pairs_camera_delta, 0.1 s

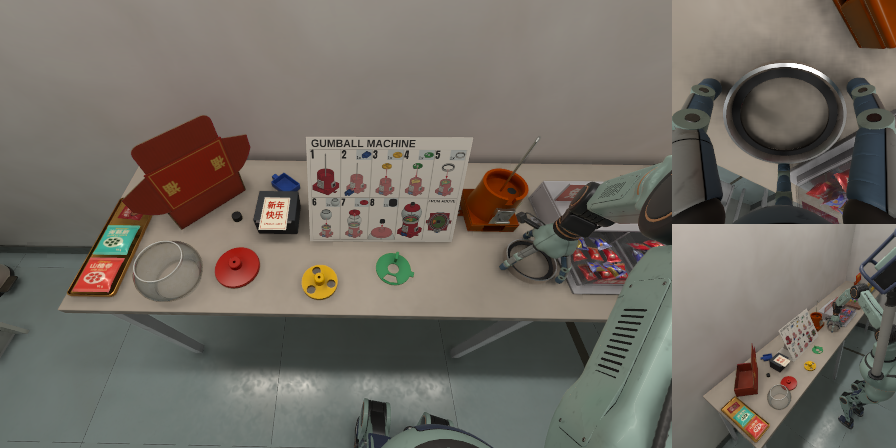R 544 100 799, 0 56 83, 97 -21 14, 142, tips 0 -82 146, 71 41 147, -71 41 146. Base. Camera 736, 0 -56 -83

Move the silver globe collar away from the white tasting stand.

position x=+1 y=+0 z=+0 grip=-5 thumb thumb_x=+0 thumb_y=+5 thumb_z=+0 index index_x=-5 index_y=-2 index_z=+0 middle middle_x=+5 middle_y=-3 middle_z=+0
